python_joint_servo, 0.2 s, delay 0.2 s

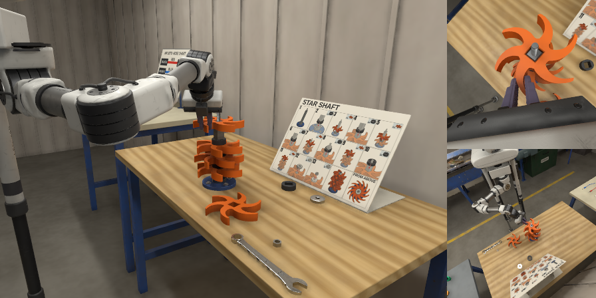R joints 63 86 -79 120 -80 70 -13, 695 87 219, 18 50 -85, 94 -35 -1, 15. Torso joints 632. Base. Camera 467 -912 446, 26 92 -29, 96 -28 0
arm.servo_j([1.093, 1.508, -1.382, 2.100, -1.404, 1.216, -0.219])
arm.gripper.move(0.015)
torso.move(0.632)
base.move(0.000, 0.000, 0.000)

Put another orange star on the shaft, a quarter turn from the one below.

arm.servo_j([1.108, 1.462, -1.458, 2.113, -1.476, 1.172, -0.234])
arm.gripper.move(0.000)
